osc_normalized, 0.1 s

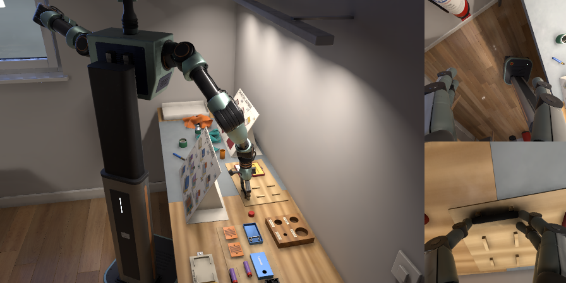R 139 -515 28, 4 -7 -100, 89 45 1, 78, tips 0 -49 146, 12 47 146, -12 45 147. L 365 377 373, 0 0 -100, 0 -100 0, 126, tips 0 75 145, 12 -74 147, -12 -74 147. Base. Camera -1196 -839 1061, 82 31 -49, 36 -93 1

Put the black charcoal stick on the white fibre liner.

[0.000, 0.000, 0.000, 0.000, 0.000, 0.000, 0.07, 0.000, 0.010, 0.000, 0.000, -0.013, -0.001, 0.000, -0.011, 0.000, 0.000, 0.000, 0.000, 0.000, 0.000, 0.000, -1.00, 0.000, 0.000, 0.000, 0.000, 0.000, 0.000, 0.000, 0.000, 0.000, 0.000, 0.000, 0.000]
